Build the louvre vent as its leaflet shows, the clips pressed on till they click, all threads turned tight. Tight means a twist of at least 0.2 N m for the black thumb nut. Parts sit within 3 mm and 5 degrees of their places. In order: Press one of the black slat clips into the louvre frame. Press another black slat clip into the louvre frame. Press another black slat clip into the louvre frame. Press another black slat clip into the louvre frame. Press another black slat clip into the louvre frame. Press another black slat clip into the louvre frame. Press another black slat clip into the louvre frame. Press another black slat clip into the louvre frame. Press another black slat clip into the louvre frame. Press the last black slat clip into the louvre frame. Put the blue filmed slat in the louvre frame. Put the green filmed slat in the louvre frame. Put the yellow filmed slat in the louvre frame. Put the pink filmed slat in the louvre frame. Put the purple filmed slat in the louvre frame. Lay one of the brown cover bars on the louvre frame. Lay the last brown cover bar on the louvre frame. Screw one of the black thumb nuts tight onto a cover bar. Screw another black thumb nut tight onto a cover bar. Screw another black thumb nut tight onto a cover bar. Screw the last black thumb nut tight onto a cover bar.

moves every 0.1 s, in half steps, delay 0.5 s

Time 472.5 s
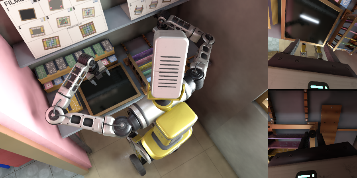C563 R539776494492599513575497567026e603734448 L451752396519598510581479555085e410715328

R500510500
R500512500
R500512500
hold
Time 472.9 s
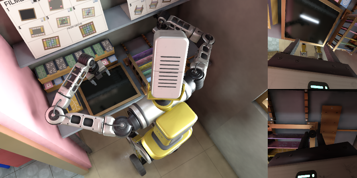C563 R539776494492599514574496567026e603734447 L451752396519598510581479555085e410715328

hold
R500502500496546506500
R500502500495592513500
R500502500492610517500
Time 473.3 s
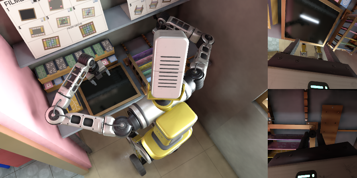C563 R539778494493599513574496567026e603735448 L451752396519598510581479555085e410715328

R499502498491612519500
R499502498491612519500
R499500498491612519500
R499500498493612518500
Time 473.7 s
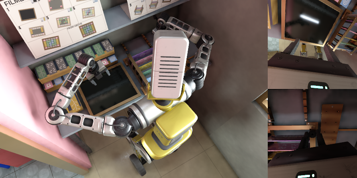C563 R539779494493599514582498557026e603735447 L451752396519598510581479555085e410715328

R499500498494612520500e507500497
R499500498495612519500
R499500498495612519500
R499500498495612518500
